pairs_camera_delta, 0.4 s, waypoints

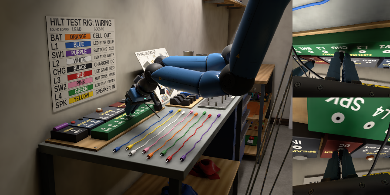R -78 11 1444, -67 74 10, 9 22 -97, 11. L -66 50 1265, -43 61 67, -76 15 -63, 11. Base. Camera 1236, -1 -98 -22

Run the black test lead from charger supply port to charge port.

R: position x=+0 y=+16 z=+3 rotation rx=-0.1 ry=+0.2 rz=-1.6 grip=-11 | L: position x=+0 y=+15 z=+3 rotation rx=-1.2 ry=+0.3 rz=-1.2 grip=-11 | base forward=+0 left=+1 turn_left=+0.0
